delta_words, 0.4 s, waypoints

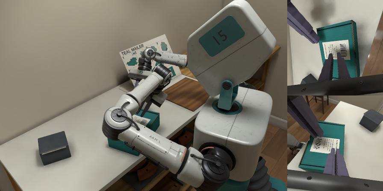R -81 666 1019, -31 71 -63, -90 0 44, 3. L -47 664 930, -37 89 27, 80 45 -39, 13. Base. Camera 1606, -3 52 85, 100 5 0

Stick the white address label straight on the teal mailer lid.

R right 50 up 10 away 80 tipaway 0 open 76 L left 40 up 30 near 70 tipaway 7 cw 4 tipright 7 open 59 B500500500
